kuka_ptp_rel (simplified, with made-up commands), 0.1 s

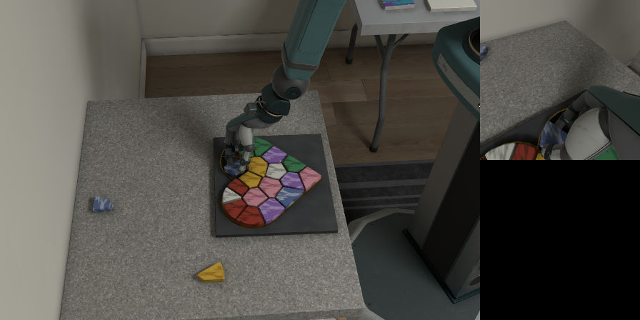R joints 18 52 115 -15 70, 566 -124 39, 36 48 -80, 26 -88 -40, 15, tips 16 26 124, 15 67 125, 7 45 63. Torso joints 787. Base. Camera 887 651 1063, -25 -59 -77, -92 39 0

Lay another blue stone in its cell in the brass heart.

PTP_REL {A1 0.13, A2 0.19, A3 -0.26, A4 0.08, A5 -0.11}
GRIP(0.6)
